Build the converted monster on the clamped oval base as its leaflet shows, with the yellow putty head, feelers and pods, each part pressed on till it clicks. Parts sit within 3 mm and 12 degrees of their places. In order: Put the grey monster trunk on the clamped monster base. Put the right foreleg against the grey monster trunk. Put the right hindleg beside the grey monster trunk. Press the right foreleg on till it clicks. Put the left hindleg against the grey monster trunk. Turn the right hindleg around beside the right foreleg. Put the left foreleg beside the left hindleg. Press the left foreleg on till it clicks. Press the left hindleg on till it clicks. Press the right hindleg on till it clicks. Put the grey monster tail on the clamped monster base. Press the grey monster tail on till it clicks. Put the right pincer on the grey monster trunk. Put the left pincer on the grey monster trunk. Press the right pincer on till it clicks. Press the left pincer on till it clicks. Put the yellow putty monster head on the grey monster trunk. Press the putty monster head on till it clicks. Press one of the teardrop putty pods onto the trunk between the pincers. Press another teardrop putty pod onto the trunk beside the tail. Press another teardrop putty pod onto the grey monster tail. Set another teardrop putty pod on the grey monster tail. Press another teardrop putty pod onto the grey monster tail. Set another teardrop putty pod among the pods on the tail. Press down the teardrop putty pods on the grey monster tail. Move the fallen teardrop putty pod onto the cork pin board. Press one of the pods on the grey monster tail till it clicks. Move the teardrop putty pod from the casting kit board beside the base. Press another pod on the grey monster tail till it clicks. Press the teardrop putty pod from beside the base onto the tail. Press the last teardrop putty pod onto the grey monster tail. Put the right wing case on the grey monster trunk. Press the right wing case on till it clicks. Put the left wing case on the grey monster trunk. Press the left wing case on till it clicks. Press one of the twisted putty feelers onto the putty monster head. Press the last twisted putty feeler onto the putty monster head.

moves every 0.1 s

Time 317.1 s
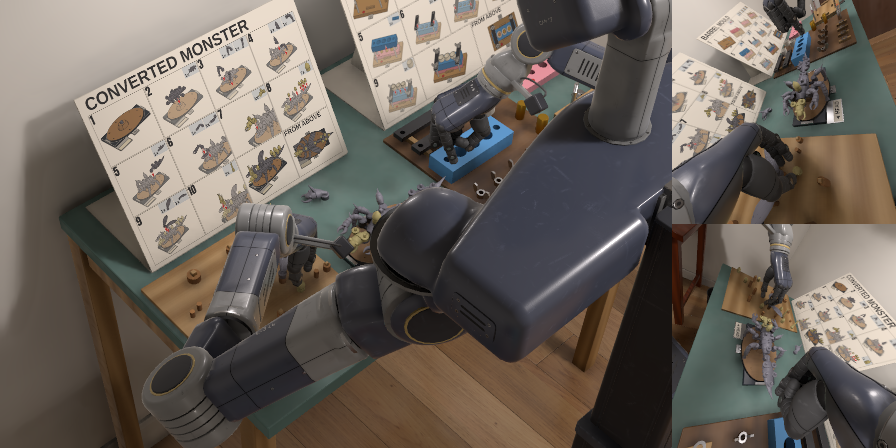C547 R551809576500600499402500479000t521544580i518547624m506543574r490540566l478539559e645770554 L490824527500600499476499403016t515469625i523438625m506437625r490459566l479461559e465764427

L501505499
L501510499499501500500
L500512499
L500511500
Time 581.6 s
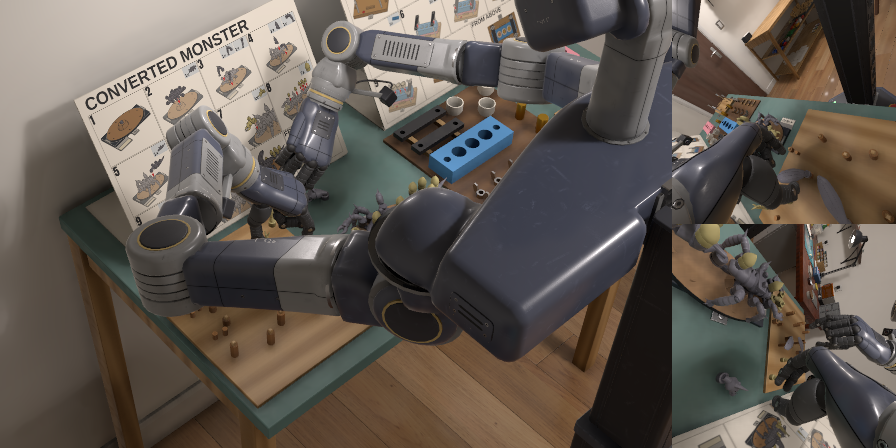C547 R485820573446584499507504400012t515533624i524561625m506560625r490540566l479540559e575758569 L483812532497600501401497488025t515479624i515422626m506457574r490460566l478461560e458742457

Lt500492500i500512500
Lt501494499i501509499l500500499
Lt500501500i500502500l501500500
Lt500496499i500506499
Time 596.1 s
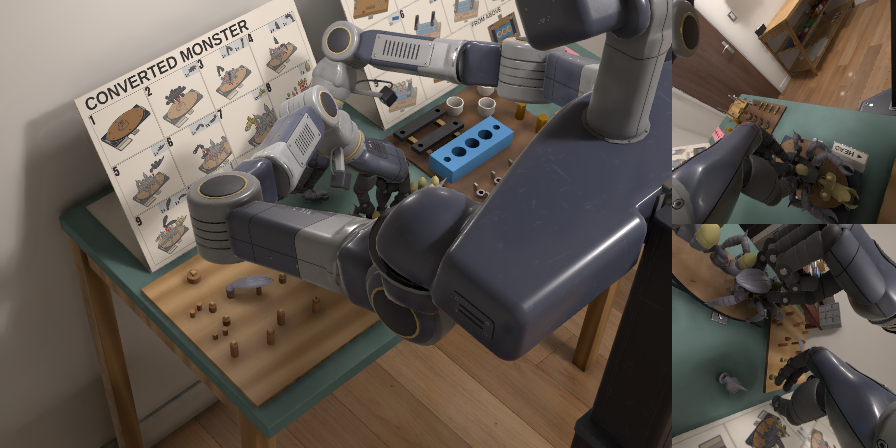C547 R485820573446584499507504400012t515533624i524561625m506560625r490540566l479540559e575758568 L522817556500600506402501481012t515472624i515434625m507457574r490460566l479461560e471747482

L501494499
L501494499
L500493499
L500492499
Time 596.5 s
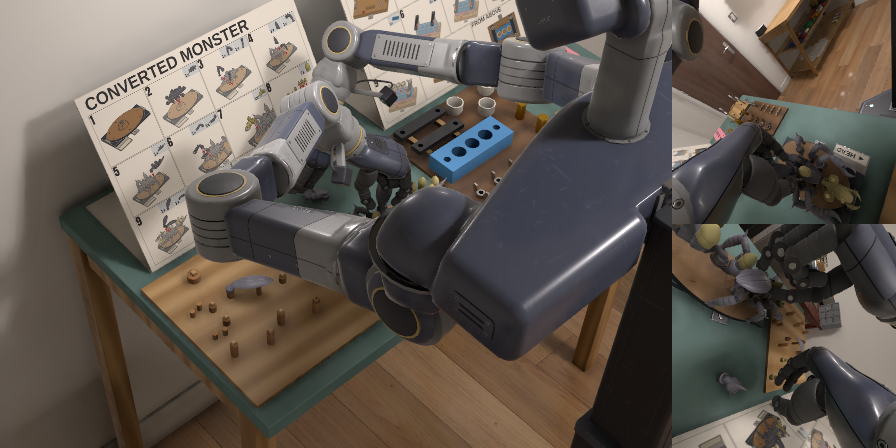C547 R485820573446584499507504400012t515533624i524561625m506560625r490540566l479540559e575758568 L522815557500600506402501481013t515472624i515434625m507457574r490460566l479461560e471746482

L500487498
L499480497500499500500
L488481492500494501500e487486487
L472490483500485502500e478487471
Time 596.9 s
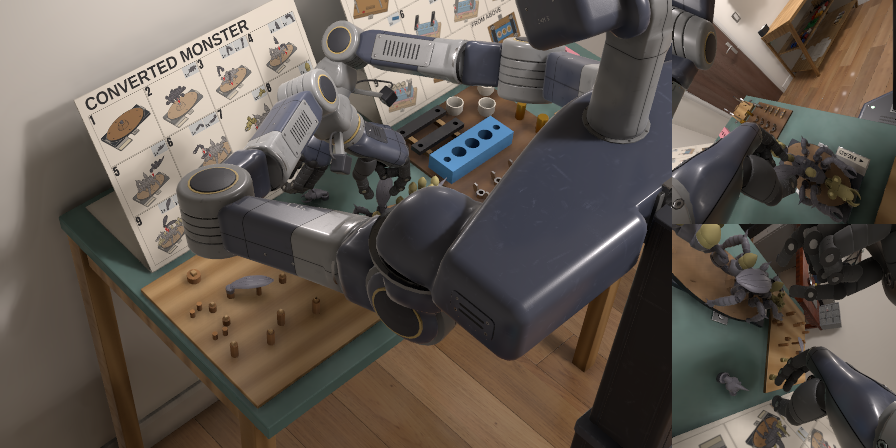C547 R485820573446584499507504400012t515533624i524561625m506560625r490540566l479540559e575758568 L522809556500600506402501479013t515472624i515434625m507457574r490460566l479461560e468742479

L457497475501476502500e472489455
L449499470502472502500e472488444
L446499467502470503500e477486441
L446499467502470503500e484485444
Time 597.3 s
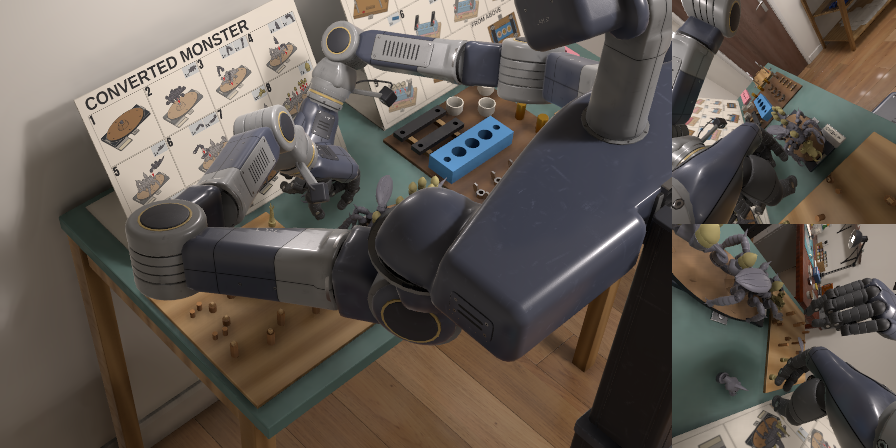C547 R485820573446584499507504400012t515533624i524561625m506560625r490540566l479540559e575758569 L499807543493600506419498441013t515472624i515433625m507457574r490460566l479461560e456736456

L446499469503470503500e489481446
L446500469504470503500e494479450
L447502469504471503500
L449506470504472503500
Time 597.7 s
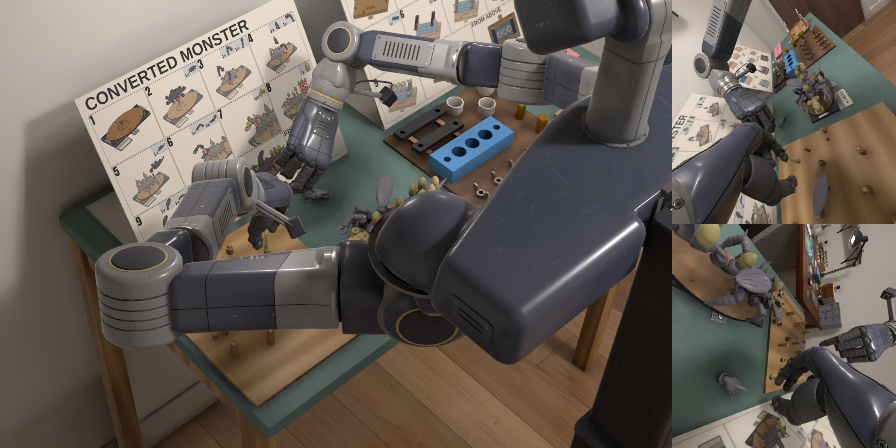C547 R485820573446584499507504400012t515533624i524561625m506560625r490540566l479540559e575759569 L474808529486599507454500411013t515472624i515433625m507457574r490460566l479461560e453727433

L461516477503478502500
L481529488501489501500e501511496
L495533497500497501500e500518507
L501526500e500516508
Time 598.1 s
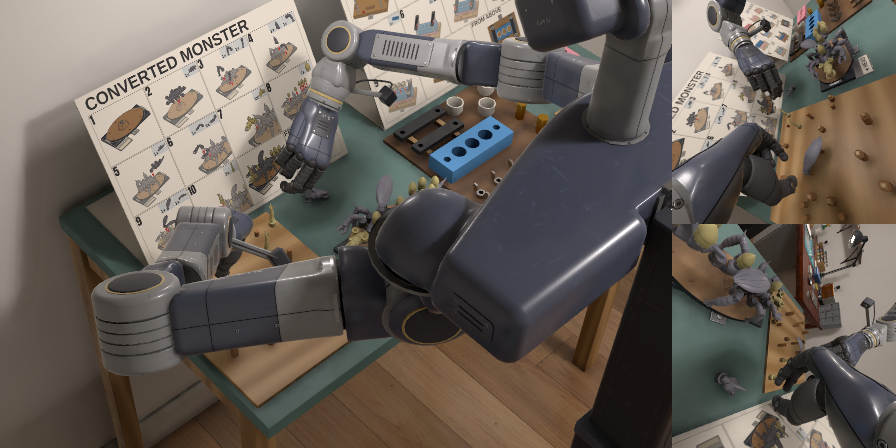C547 R485820572446584500507504400012t515533624i524561625m506560625r490540566l479540559e575758568 L463818523483598507473502404013t515472624i515433625m507457574r490460566l479461560e454730428

L502515500e500510505
L501505500
hold
hold
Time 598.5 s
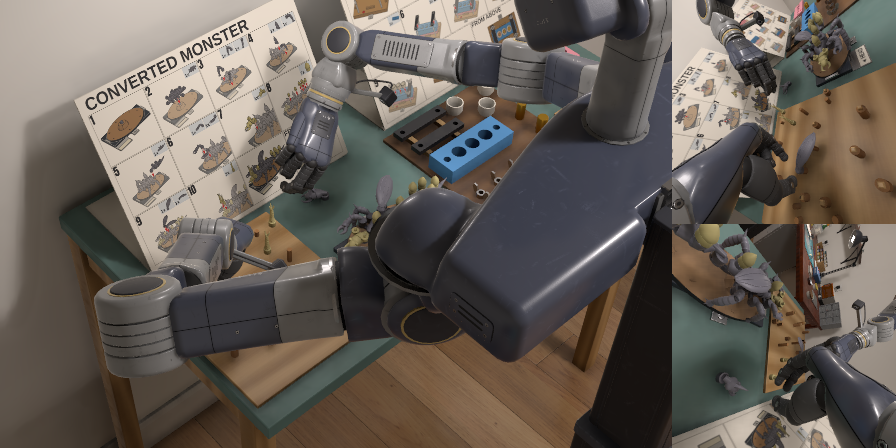C547 R485820572446584500507504400012t515533624i524561625m506560625r490540566l479540559e575758569 L463823523482598507472501404013t515472624i515433625m507457574r490460566l479461560e454733429

hold
Rt504501501i500505501m500502501
Rt526512497i502522502m501513505r500499505l500499501
Rt545530485i503553493m501544505r499509534l499500516
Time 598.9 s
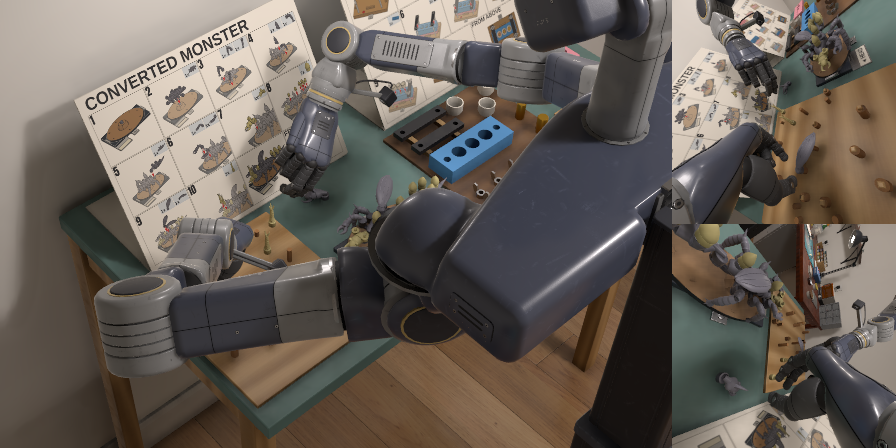C547 R485820572446584499507504400018t532539624i525575627m506569628r490539570l479539561e575758569 L463823523482598507472501404013t515472624i515433625m507457574r490460566l479461560e454733429

Rt545546469i502568478m499575489r494551554l492520540
Rt521553458i500554474m498569479r493595531l482563537
Rt496545463i499526482m497543478r494589501l480577511
Rt489525479i500509492m499517487l485559488
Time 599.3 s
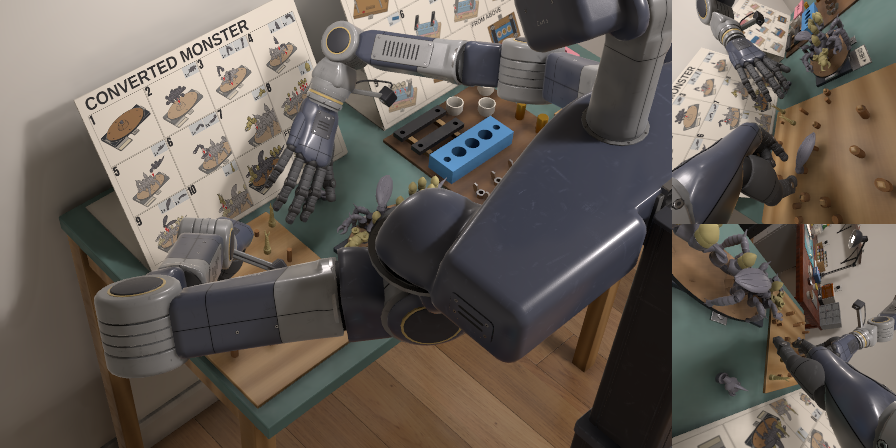C547 R485820572447584499507504400028t563598578i526638603m505646610r483632609l460606598e575758569 L463822523482598507472501404013t515472624i515433625m507457574r490460566l479461560e454732429

Rt492508495i499499501m499504496l495524486
Rt498493506i494479516m499478513r501494504l499505496
Rt494479512i490446526m499428514r502457516l503480512
Rt484465511i493421519m501403481r505414497l512443510
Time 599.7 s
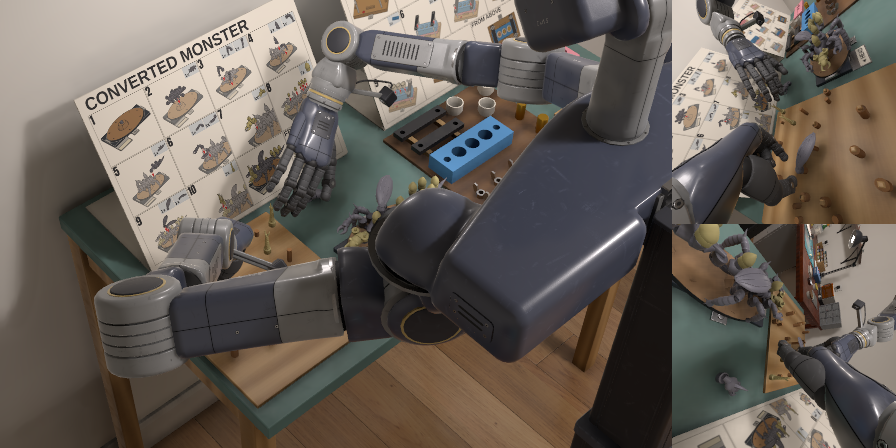C547 R485820572446584500507504400000t554589586i518603624m503598626r484610618l460606598e575758569 L463822523482598507472501404013t515472624i515433625m507457574r490460566l479461560e454732429

Rt471456501i498430505m503426456r506416460l519425480
Rt471462493i501461497m502467454r506449451l515445459
Ri500489498l510479465
Ri500498500m500499492
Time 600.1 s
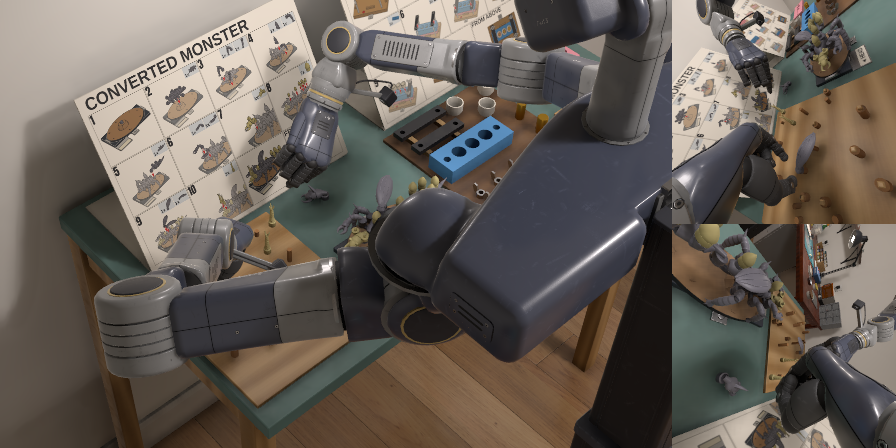C547 R485820572446584499507504400000t523547581i517551626m506544576r490540572l477539564e575758569 L463822523482598507472501404013t515472624i515433625m507457574r490460566l479461560e454732429

Rt496496498i500496499m500500498r500500494l501500495
R501495499i500497499l500500496 L502502500500499500500t500497499i500504499
R501487499 L503507500t501484496i502516495m500500498r500500498l500500498
R503476499499501500500 L503511500t501494499i501506499m500499500r500500499l500500499
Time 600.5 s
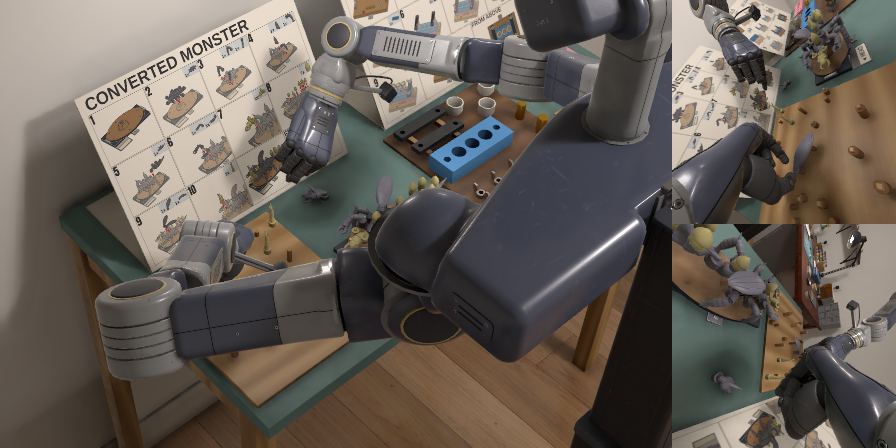C547 R485816572446584499507504400000t521544580i517547624m506544575r490540567l478539560e576758569 L463825523482598506473501404000t516464622i516443623m507457573r490460565l479461559e454734429

R505467499498502500500r500500499 L503512499t502483494i503516494m500500498r500500498l500499498
R510470496494508498500e518495510 L502511499t499509503i498491503m500500501r500500501l500500501
R518483491488517496500e532507508 L502508499i498490503
R525495489484523495500 L502509498t498514504i497487504
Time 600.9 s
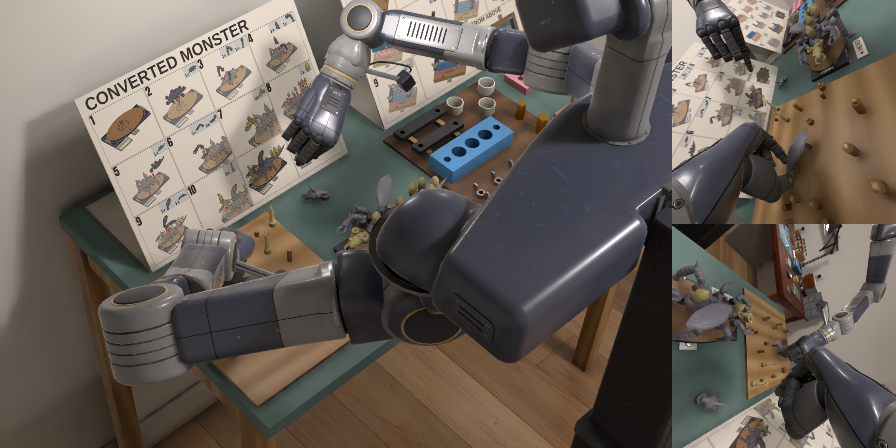C547 R491806570450587498489492401000t521544580i517547624m506544575r490540566l478539560e585757573 L464829523482598506473501404007t515469624i515437625m507457574r490460566l479461559e455737430

R527499488482525495500 Li499492502
R528499487483526494500 Lt500502500i500499500
R528499486483526493500e545520490 Lt500499500
R527499486484526493500e544517487 Li500503499
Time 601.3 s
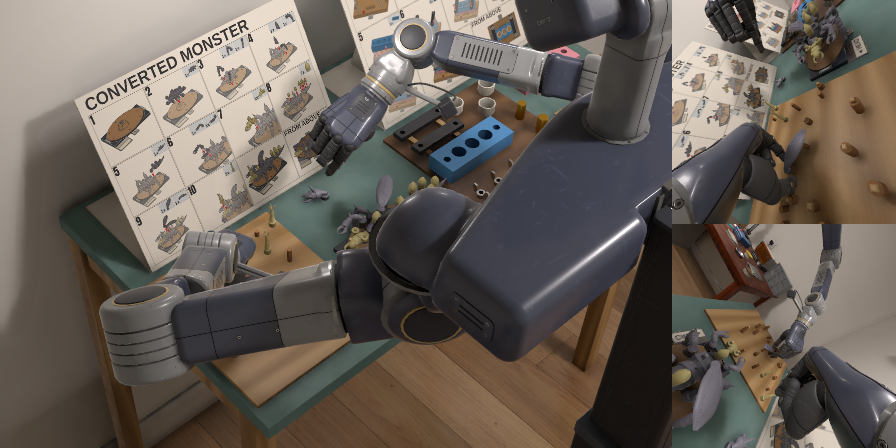C547 R503806564457590494451471418000t521544580i517547624m506544575r490540566l478539560e606768571 L464829523482598506473501404012t515472624i515434626m507457574r490460566l479461559e455738430

R527499487484527493500e543517483
R527499487485527493500e542515481
R527499487485527492500e540511480
R526499487486526492500e536507481
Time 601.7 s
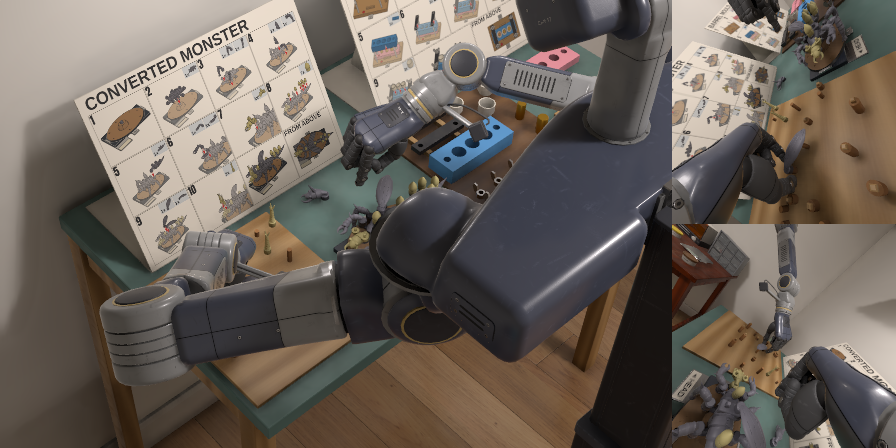C547 R515806559464593490420464453000t521544580i517547624m506544575r490540566l478539560e625774563 L464829523482598506473501404011t515471625i515435625m507457574r490460566l479461559e455738430

R524500488488524493500e532503482
R519503490491520494500
R513507493493514496500
R507511496496507497500
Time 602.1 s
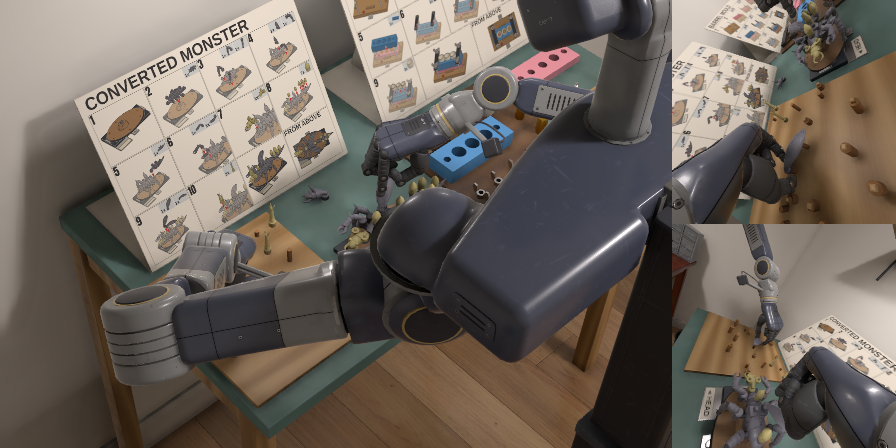C547 R522808555468594487408466480000t521544580i517547624m506544575r490540566l478539560e637776555 L464829523482598506473501404011t515471625i515435625m507457574r490460566l479461559e455738430

R503512498
R501509499
R501504500500500500500
hold
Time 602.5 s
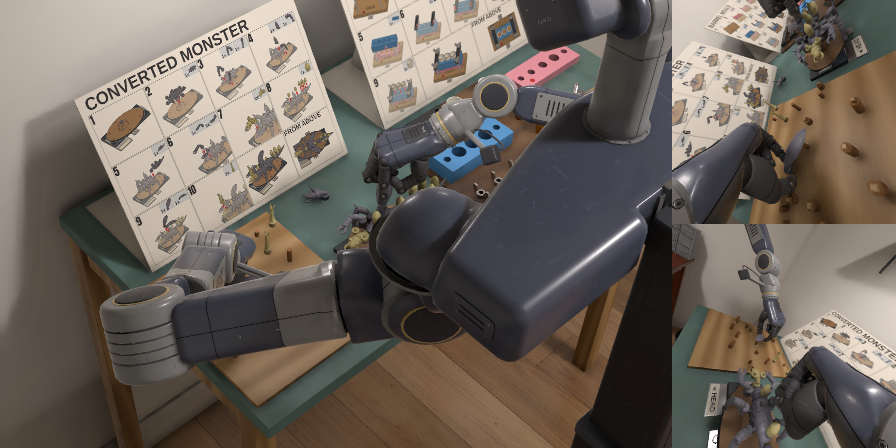C547 R522812555469594487408467481000t521544580i517547624m506544575r490540566l478539560e637777553 L464829523482598506473501404011t515471625i515435625m507457574r490460566l479461559e455738430

hold
hold
R501503499
R500507500500501500500
R500508500
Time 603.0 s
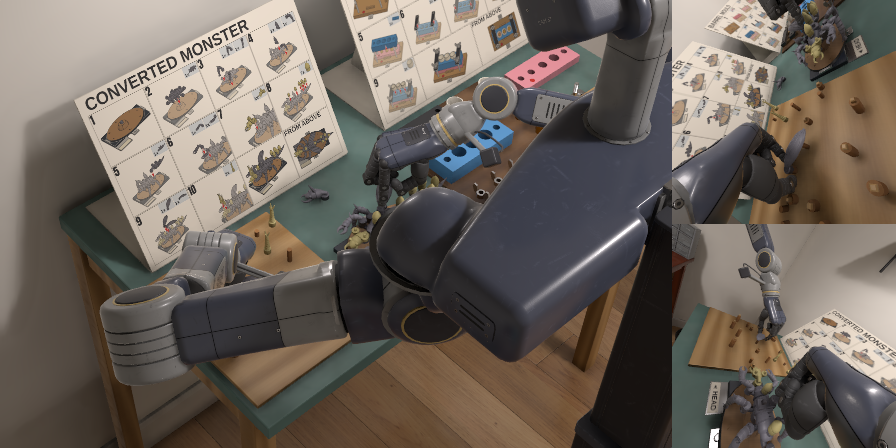C547 R522813555469594487408467481000t521544580i517547624m506544575r490540566l478539560e637778552 L464829523482598506473501404011t515471625i515435625m507457574r490460566l479461559e455738430

R501507499
R501506499
R501506499
R500507499
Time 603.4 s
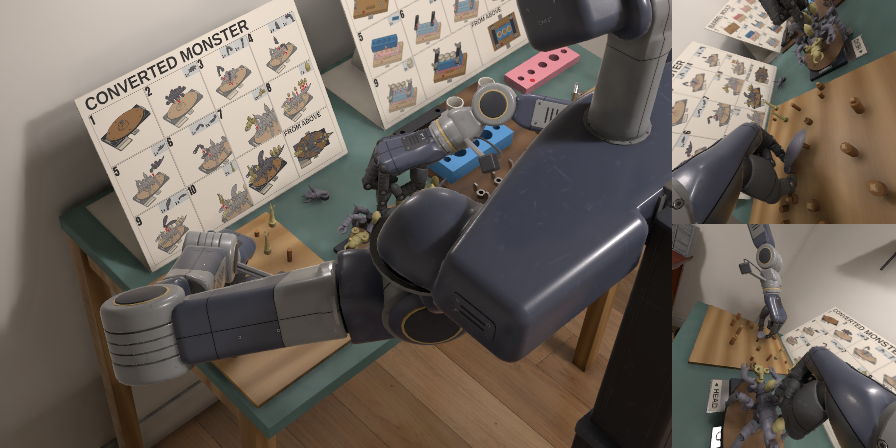C547 R522815555468594487408466482000t521544580i517546624m506544575r490540566l478539560e637779551 L464829523482598506473501404011t515471625i515435625m507457574r490460566l479461559e455738430

R500510499
R500513499i499502501
R500516499
Ri499503501
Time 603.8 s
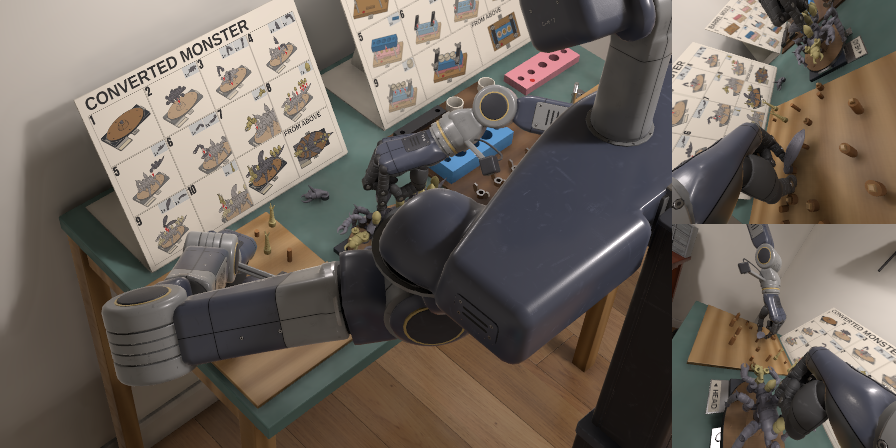C547 R522816555467593487408465482000t521544580i518546624m506544575r490540566l478539560e637779550 L464829523482598506473501404011t515471625i515435625m507457574r490460566l479461559e455738430

Ri499504501
hold
Ri499505501
R500514499i499503501
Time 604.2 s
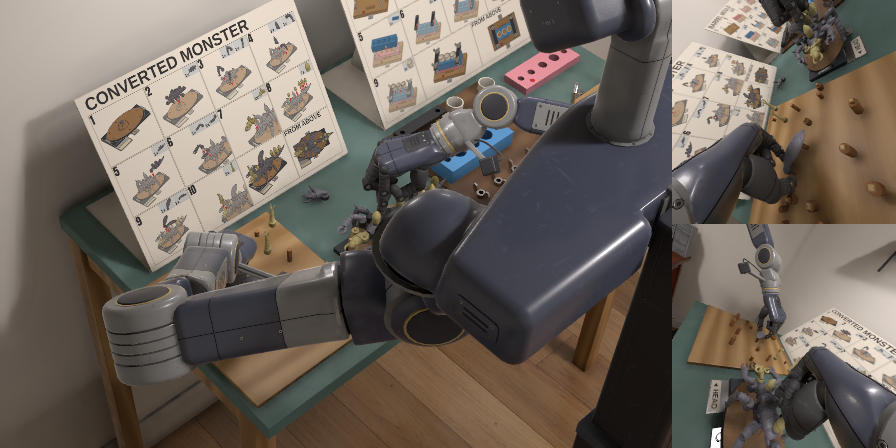C547 R522816555467593487408465482000t521544580i518545624m506544575r490540566l478539560e637780550 L464829523482598506473501404011t515471625i515435625m507457574r490460566l479461559e455738431

R501508499
R501502500e500496506
R500494500i499505502
R501487500500500499500
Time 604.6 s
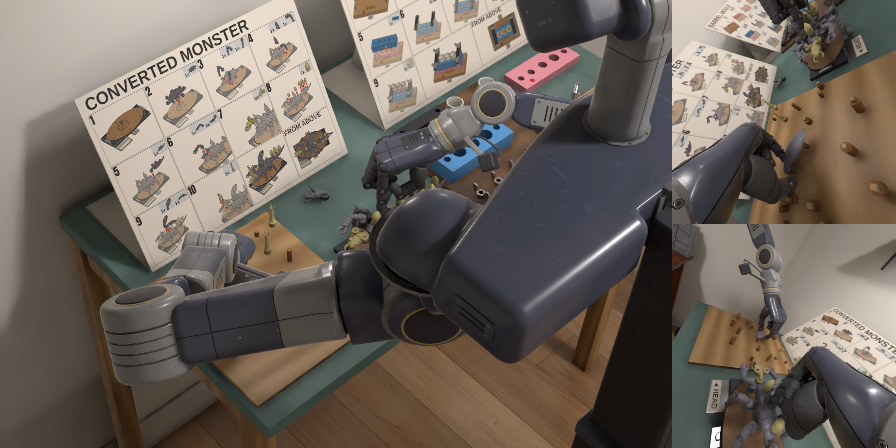C547 R522814556469594487407467482000t521544580i517549625m506544575r490540566l478539560e637778552 L464830523482598506473501404011t515471625i515435625m507457574r490460566l479461559e455738430

R500483501499502497500
R498484503498504493500i500499500
R494490508496508486500i500497499
R491496513494512479500
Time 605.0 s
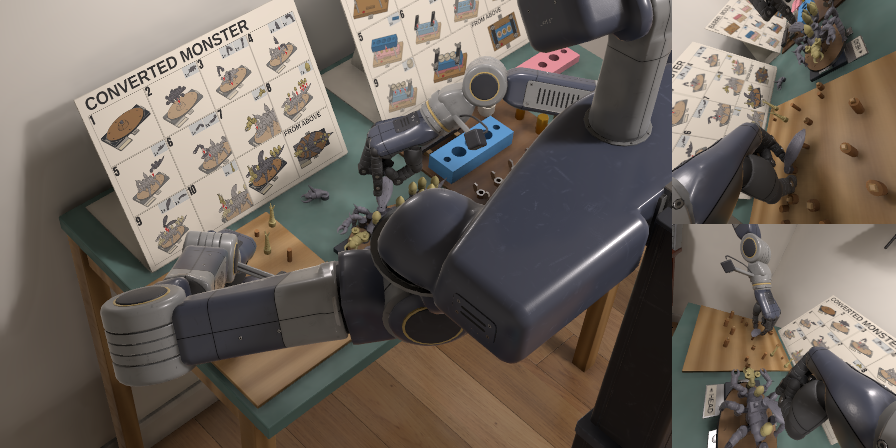C547 R521809558483597485402482491000t521544580i517548625m506544575r490540566l478539560e633773560 L464829523482598506473501404011t515471625i515435625m507457574r490460566l479461559e455738430

R488499517493515475500
R487500518494516474500i500501500
R487500518497517473500e448466530
R488499518499517472500e443464524
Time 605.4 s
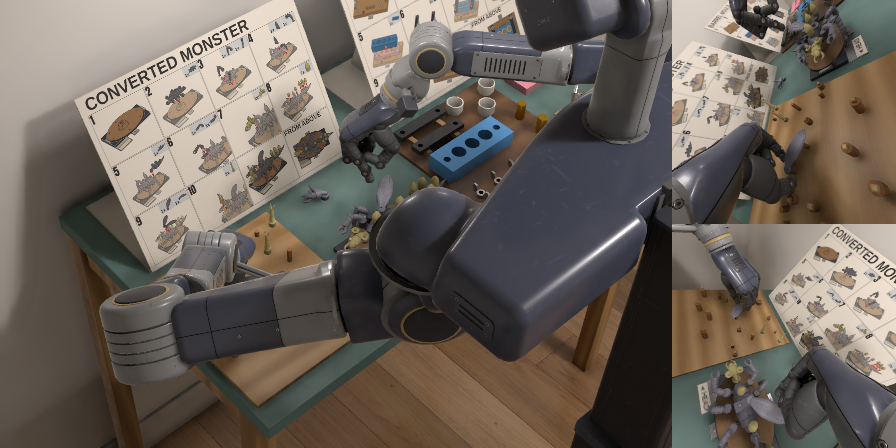C547 R516810566518596478404522515000t521544580i518545624m506544575r490540566l478539560e614760575 L464829523482598506473501404011t515471625i515435625m507457574r490460566l479461559e455738430

R488499518500516471500i500502501e439466515
R488501517501515471500i500502501e436469506
R488501517503514472500
R489503516504513474500
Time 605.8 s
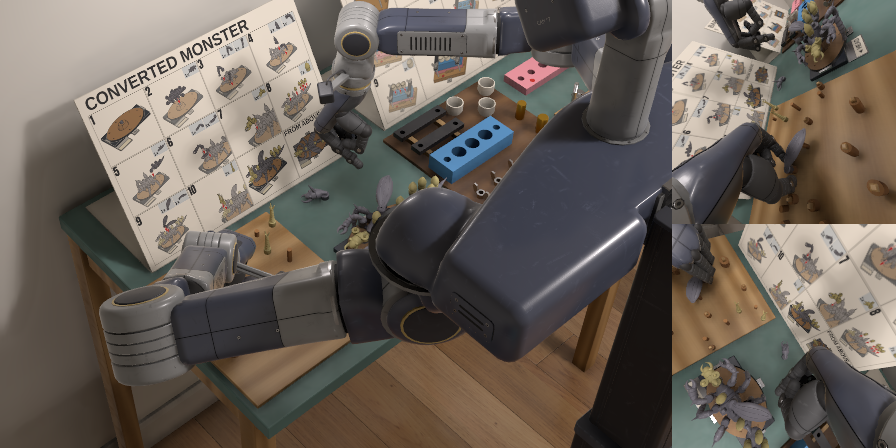C547 R512809574551581471428559536000t521544580i518547624m506544575r490540566l478539560e587747578 L464829523482598506473501404011t515471625i515435625m507457574r490460566l479461559e455738430

R492513512504509479500
R496522507503506486500
R499523504502503493500
R501517502 L502499500
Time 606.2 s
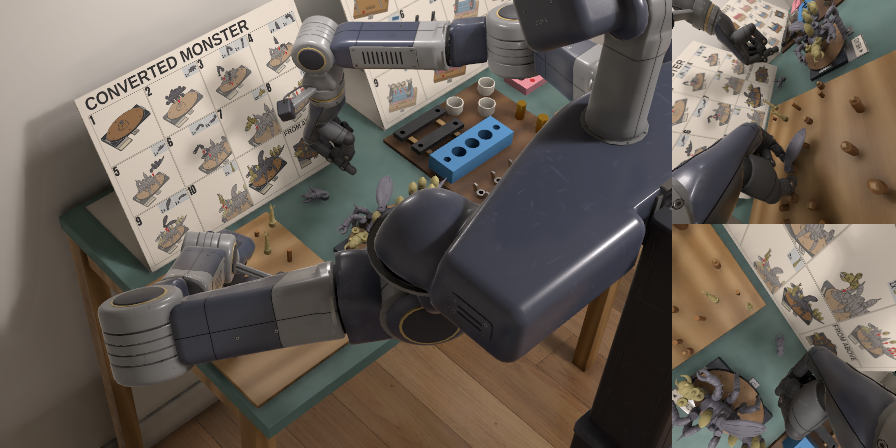C547 R510817577563571469443570543000t521544580i518547624m506544575r490540566l478539560e570746571 L464829523482598506473501404011t515471625i515435625m507457574r490460566l479461559e455738430

R502509500
hold
hold
hold
Lt500495500i500504500
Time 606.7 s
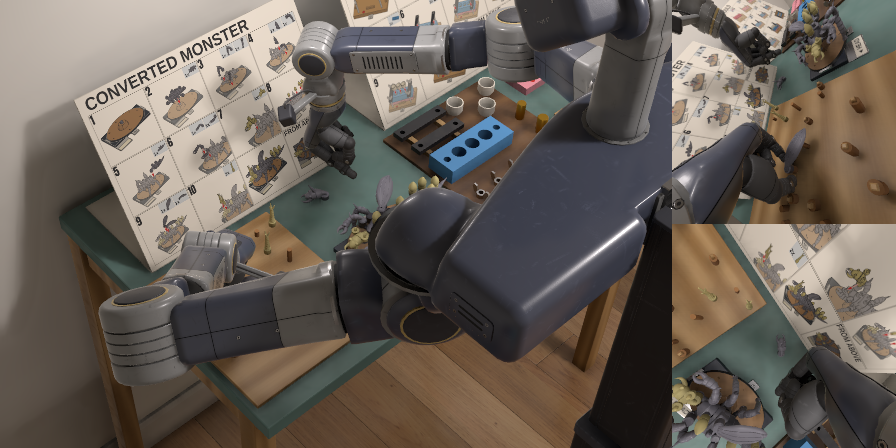C547 R510819577563571470442569543000t521544580i518547624m506544575r490540566l478539560e569747570 L464829523482598506473501404011t515471625i515435625m507457574r490460566l479461559e455738430

L501500499
Lt500495500i500505500
Lt500495500i500505500
L502500500t500495500i500505500
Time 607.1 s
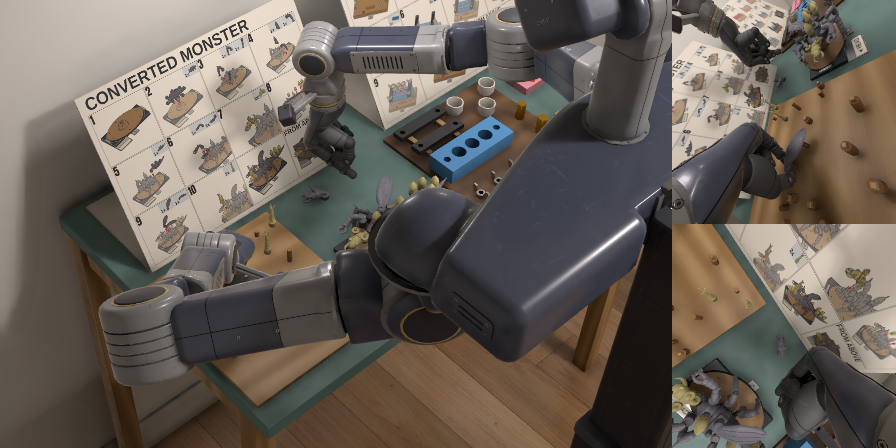C547 R510819577563571470442569543000t521544580i518547624m506544575r490540566l478539560e569747570 L463829523482598506473501404003t515466625i515440626m507457574r490460566l479461559e455738430

Lt500498499i500502499
Lt501494498i501506498m500500499r500500499l500500499
Lt502489496i502510496m500500497r500500497l501500497
hold
Lt501489497m500500497r500500497l501499497
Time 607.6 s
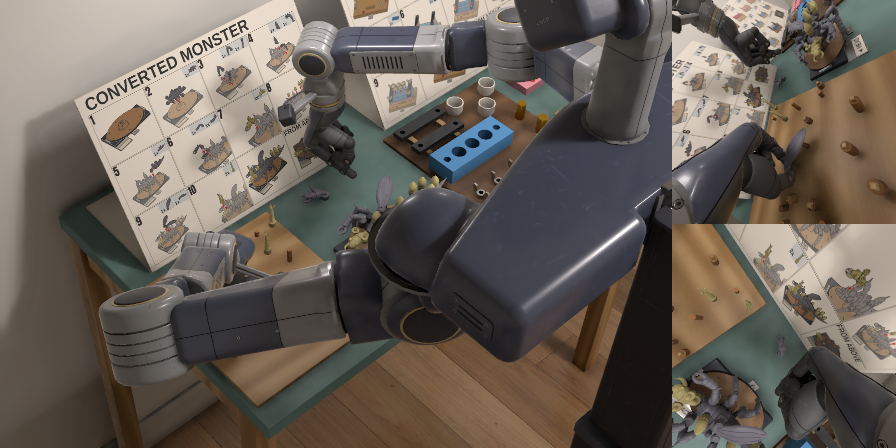C547 R510819577563571470442569543000t521544580i518547624m506544575r490540566l478539560e569747570 L463830523482598506473501404001t515465624i516441625m507456571r490460563l479461557e455738430

Lm500500497r500500497l501499497
Lm500500497
Lm500500497r500500497l500500498
hold
Lm500500497r500499497l500500498
hold
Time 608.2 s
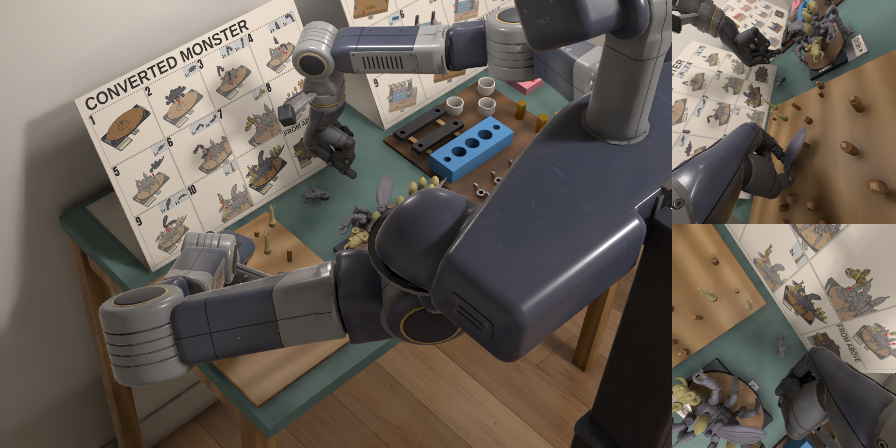C547 R510819577563571470442569543000t521544580i518547624m506544575r490540566l478539560e569747570 L463830523482598506473501404001t515465624i516441625m507456567r490460559l479460553e455738430

L502497500m500500497r500499498l500499498
L502494500
L502492500m500499498r499499499
L502491500
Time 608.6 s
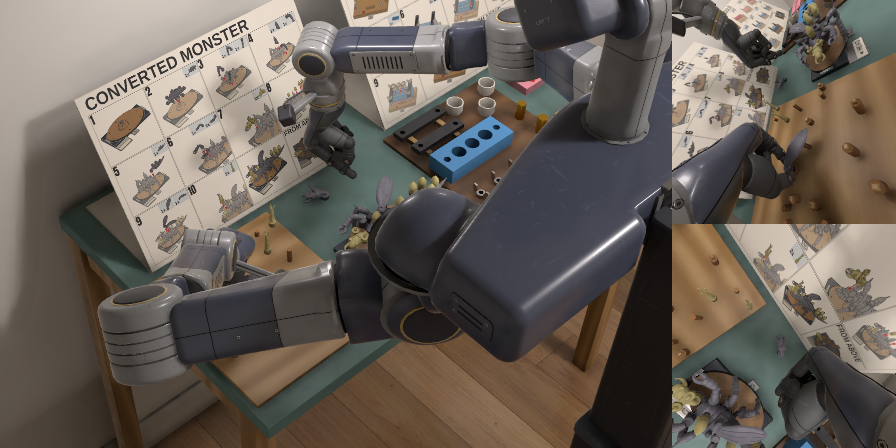C547 R510819577563571470442569543000t521544580i518547624m506544575r490540566l478539560e569747570 L464828523482598506473501404001t515465624i516441625m507456564r490459557l479459551e455737430

L501491499
L501491499t502490497r500499499l500499500
hold
hold
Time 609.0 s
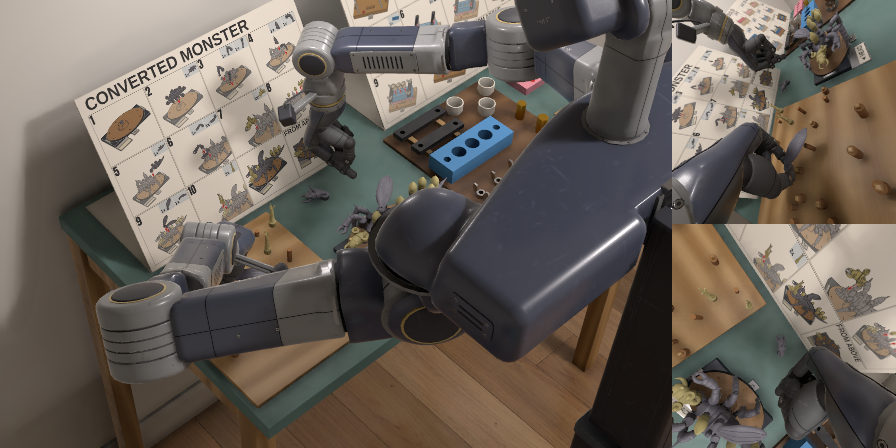C547 R510819577563571470442569543000t521544580i518547624m506544575r490540566l478539560e569747570 L464825523482598506473501404002t515465624i516441625m507455563r490458556l478458551e454735429

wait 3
L502499500
hold
hold
L502492499e499493501
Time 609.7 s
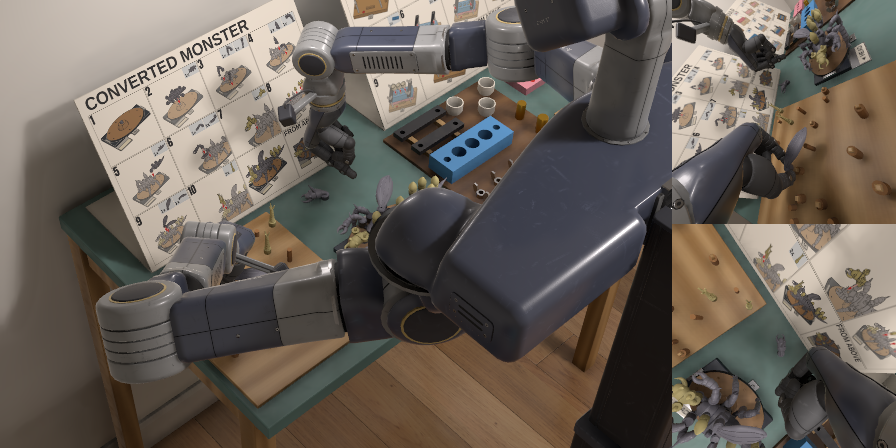C547 R510819577563571470442569543000t521544580i518547624m506544575r490540566l478539560e569747570 L464825523482598506473501404002t515465624i516441625m507455563r490458556l478458551e454735429

L502482499e499488499
L501472500e499482498
L504465501e499477498
L518464507500499500500e499479506
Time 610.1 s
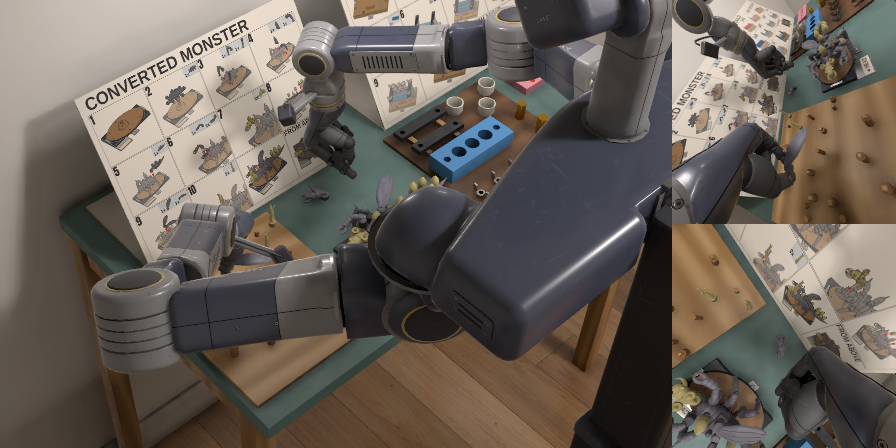C547 R510819577563571470442569543000t521544580i518547624m506544575r490540566l478539560e569747570 L464814523482598506473501404002t515465624i516441625m507455563r490458556l478458551e454727427

L534469515e498488514
Re497501499 L547482522500499499500e498507524
L554493526501499499500e499522533
L557499527501498499500
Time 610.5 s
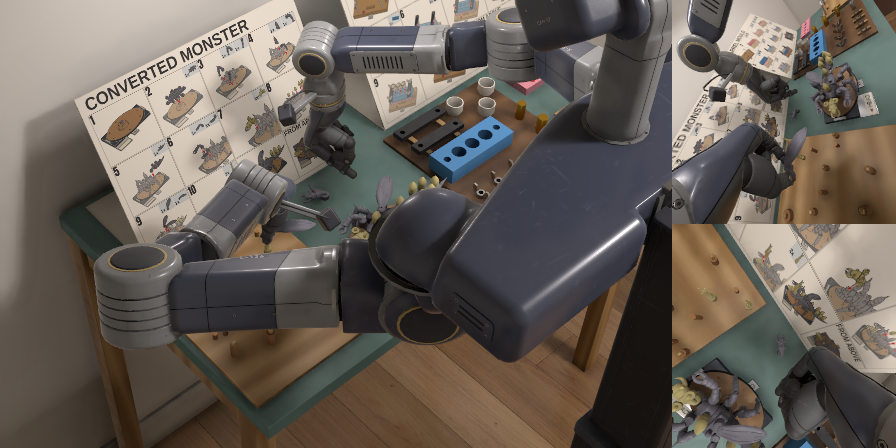C547 R510819577563571470442569543000t521544580i518547624m506544575r490540566l478539560e569747570 L482805532483598507475502403002t515465624i516441625m507455563r490458556l478458551e453728437

L557500526
L557499526e510527549
L557499526501499500500e515523552
L555500525501498499500e519519551
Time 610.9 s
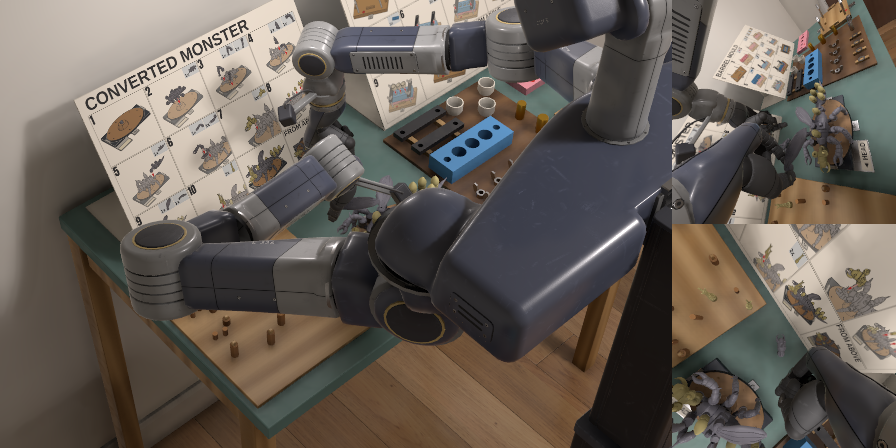C547 R510819577563571470442569543000t521544580i518547624m506544575r490540566l478539560e569747570 L507805544484598507477503403002t516465624i516441625m507455563r490458556l478458551e457741457

L550500522e521515546
L539504517501499500500e520513536
L527509512e516512524
R501499499 L514514505e510510512
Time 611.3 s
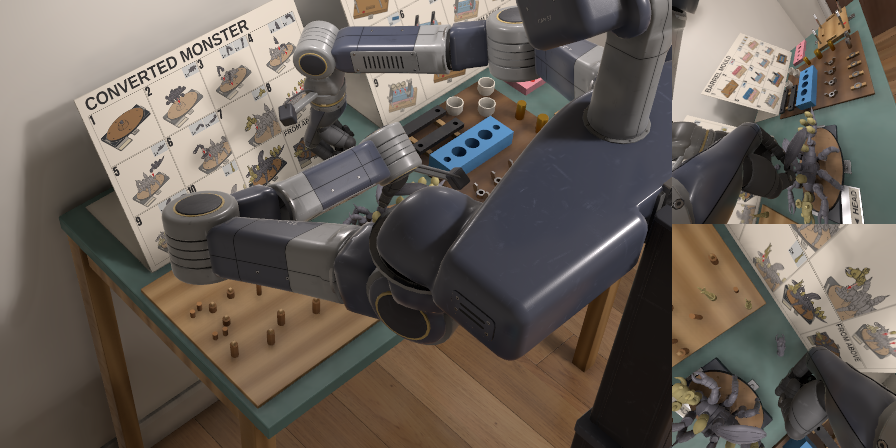C547 R510819577563571470442569543000t521544580i518547624m506544575r490540566l478539560e569747570 L524807552484598507479504402002t516465624i516441625m507455563r490458556l478458551e466747473

L504515501
L500514499
L500512498
L500507498
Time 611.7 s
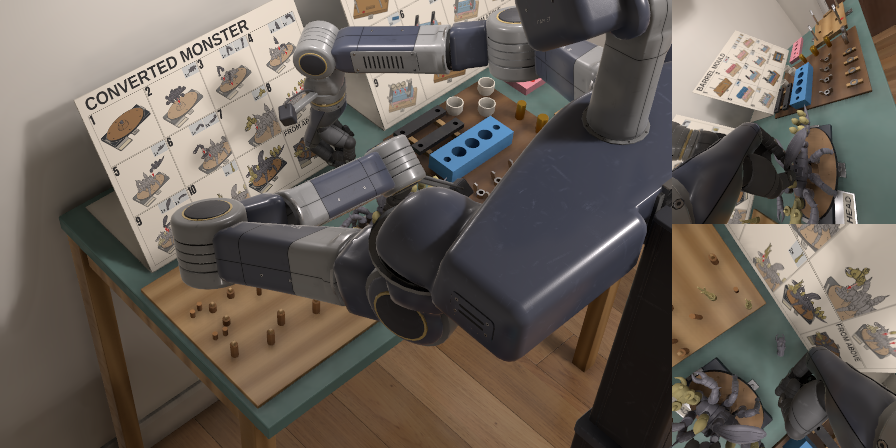C547 R510819577563571470442569543000t521544580i518547624m506544575r490540566l478539560e570747570 L525814553484598507479504402002t516465624i516441625m507455563r490458556l478458551e467750474

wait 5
L500499499
hold
L500499499
hold
hold
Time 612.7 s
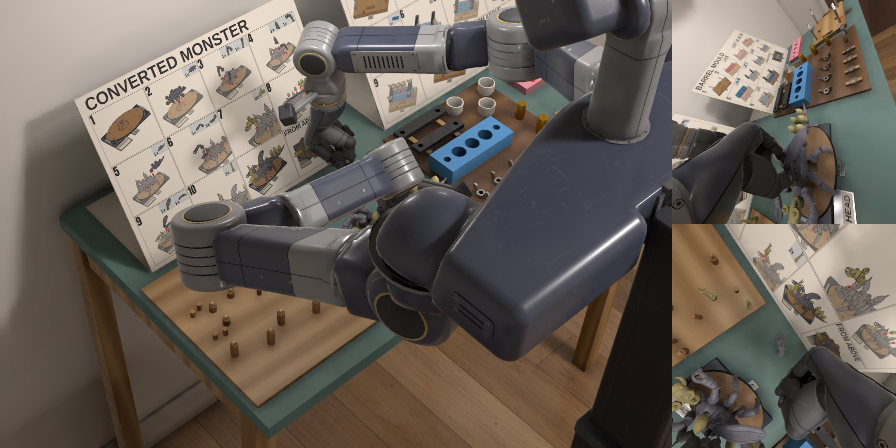C547 R510819577563571470442569543000t521544580i518547624m506544575r490540566l478539560e570747570 L524814553484598508479504402002t516465624i516441625m507455563r490458556l478458551e467751473

L501500499500501500500
L501501498500502500500
L500501498500502500500
L500501498500502500500
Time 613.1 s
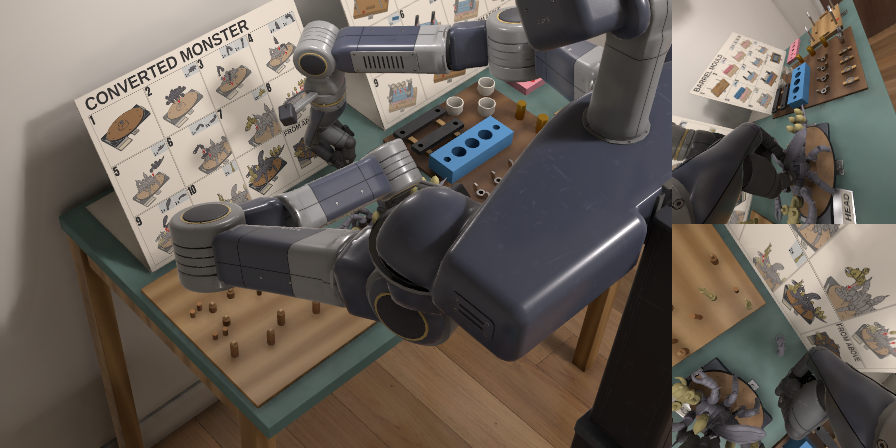C547 R510819577563571470442569543000t521544580i518547624m506544575r490540566l478539560e570747570 L524815552484598508476504403002t516465624i516441625m507455563r490458556l478458551e467750473

L500502499
L501502499
L501503499
hold
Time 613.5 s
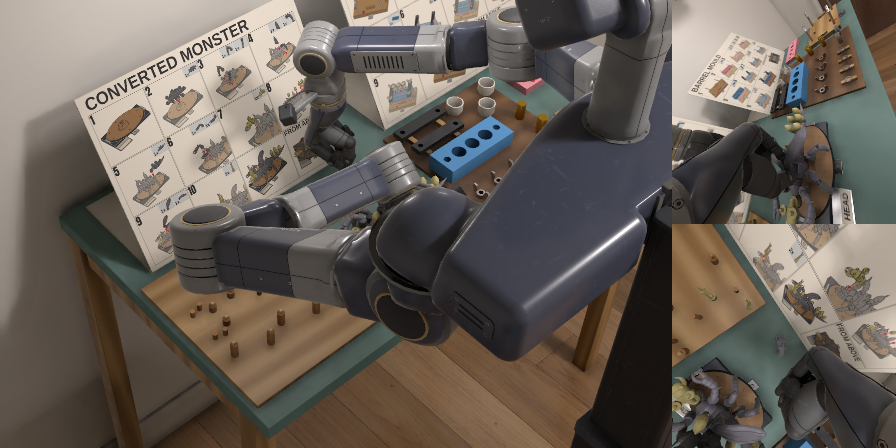C547 R510819577563571470442569543000t521544580i518547624m506544575r490540566l478539560e570747570 L524816552484598508475504403002t516465624i516441625m507455563r490458556l478458551e467751473

L500502499
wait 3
L501500499
hold
L501500498
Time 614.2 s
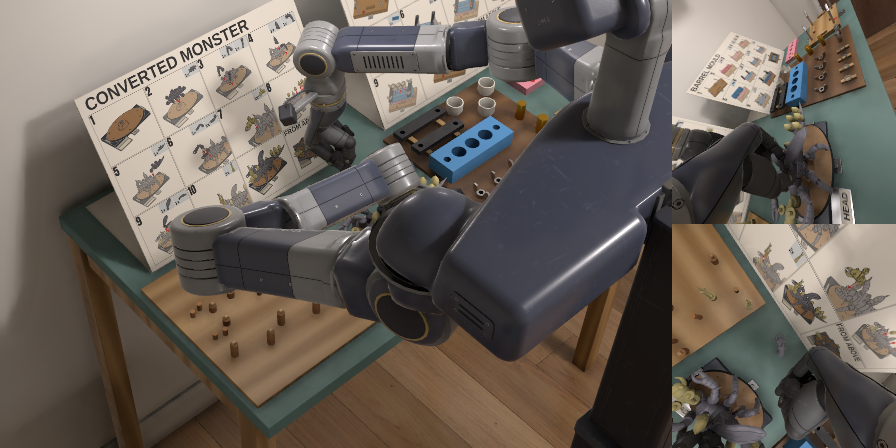C547 R510819577563571470442569543000t521544580i518547624m506544575r490540566l478539560e570747570 L524816552484598508475504403002t516465624i516441625m507455563r490458556l478458551e467751472

L501500499
hold
L501500500
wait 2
L500500499
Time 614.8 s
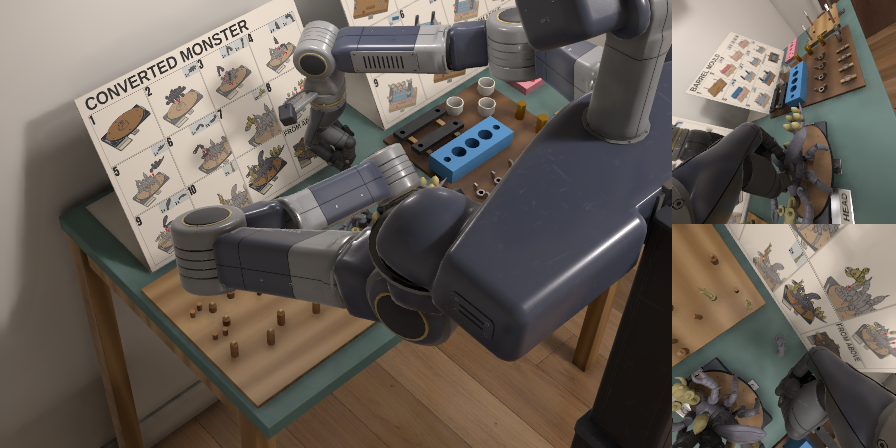C547 R510819577563571470442569543000t521544580i518547624m506544575r490540566l478539560e570747570 L525817553484598508475504403002t516465624i516441625m507455563r490458556l478458551e467752473

hold
hold
L500500498
hold
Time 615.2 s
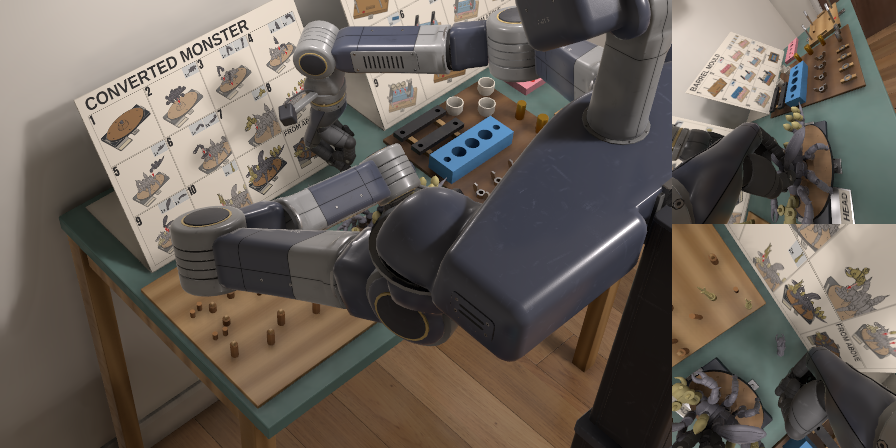C547 R510819577563571470442569543000t521544580i518547624m506544575r490540566l478539560e570747570 L524817552484598508475504403002t516465624i516441625m507455563r490458556l478458551e467752472

L501501499
L501502499
L501502499
hold
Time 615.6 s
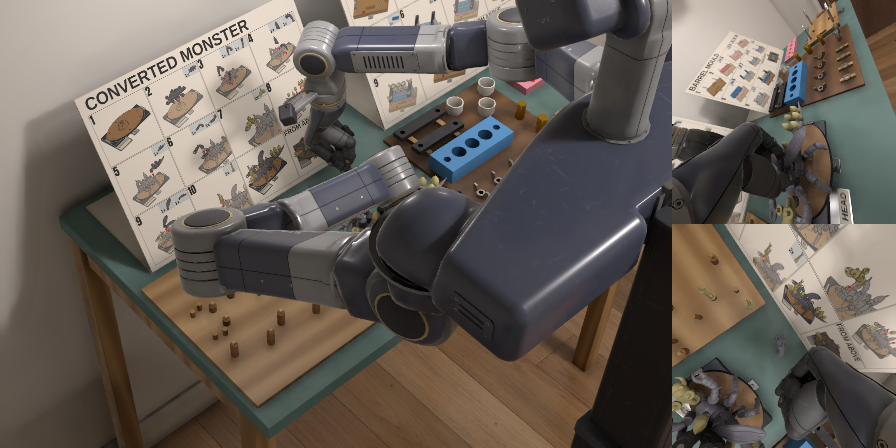C547 R510819577563571470442569543000t521544580i518547624m506544575r490540566l478539560e570747570 L524818552484598508475504403002t516464624i516441625m507455563r490458556l478458551e467752472

hold
R501491499
R501482499
R503471499500499501500e505484508
